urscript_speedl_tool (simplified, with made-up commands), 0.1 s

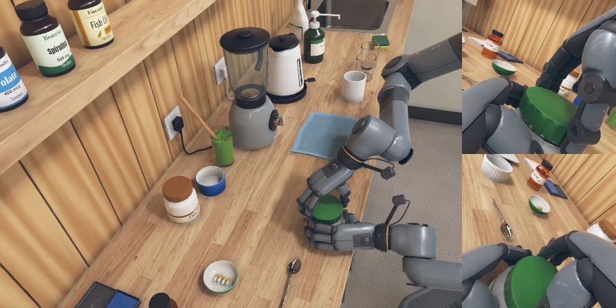R 154 730 612, -1 100 0, -97 -1 -25, 83, tips 17 -3 123, 28 96 124, 6 97 125, -13 40 67. L 150 772 610, -47 39 79, 88 15 45, 87, tips 19 11 122, 28 -93 125, 6 -93 126, -17 -91 121. Camera 1721, -7 65 76, 99 11 0

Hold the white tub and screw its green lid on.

right: speedl(in_tool([0.000, 0.000, 0.000, 0.00, 0.00, 0.00]), a=5)
right: rq_move(85)
right: set_thumb([0.009, 0.146, -0.024])
right: set_index([-0.005, -0.078, -0.001])
right: set_middle([0.000, -0.073, -0.010])
right: set_ring([0.000, 0.000, -0.010])
left: speedl(in_tool([0.000, 0.000, 0.000, 0.00, 0.00, 0.00]), a=5)
left: rq_move(65)
left: set_thumb([0.014, 0.004, 0.000])
left: set_index([0.000, 0.000, 0.000])
left: set_middle([0.000, 0.000, 0.000])
left: set_ring([0.000, 0.000, 0.000])
